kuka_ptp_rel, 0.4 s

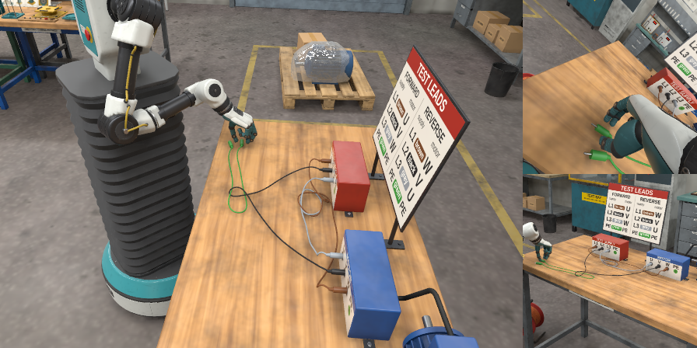R joints -31 9 130 -17 -71 43, 265 -310 26, 0 1 -100, 82 -57 -1, 26, tips 15 27 125, 23 68 126, 6 67 125, -10 40 66, -21 39 60. Torso joints 441. Base. Camera -413 -1290 780, 49 62 -61, 80 -60 2

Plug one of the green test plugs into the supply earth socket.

PTP_REL {A1 -0.02, A2 -0.45, A3 -1.51, A4 -0.42, A5 1.54, A6 0.19}
GRIP(26.1)
SET_index({index_x 1.0, index_y -0.1, index_z 0.0})
